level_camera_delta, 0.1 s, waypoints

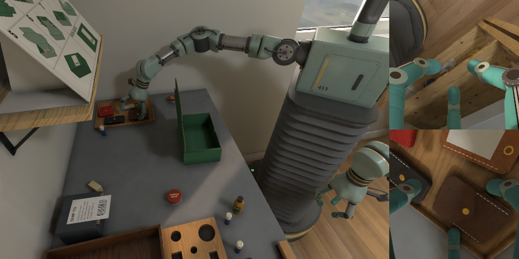R -285 663 855, -37 93 -8, 90 37 21, 91, tips 0 -54 147, 47 27 146, -46 26 147. L 468 663 360, -7 100 -3, 11 -2 -99, 39, tips 0 28 147, 24 -14 146, -24 -14 147. Base. Camera 696, 2 67 74, 100 -2 0

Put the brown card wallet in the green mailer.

R499503501500500500499t500500500i500500500m501500500 L500500500500499500501t500500500i500499500m499500500 B500500500
